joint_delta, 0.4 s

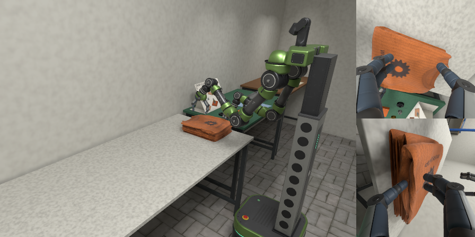R joints 9 10 98 21 -98 -98, 549 -132 891, 8 86 -51, -21 51 83, 32, tips 0 -25 145, 12 24 147, -12 24 147. L joints -13 28 102 -19 -94 -157, 633 129 1012, 0 0 -100, 96 29 0, 89, tips 0 54 146, 12 -53 147, -12 -53 147. Torso joints 617. Base. Camera -377 1723 1670, 57 -74 -36, -79 -62 3

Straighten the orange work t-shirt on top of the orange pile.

R521504492511497481501t500500500i500500500m500500500 L500500500500500500501t500500500i500499500m500500500 B500500500
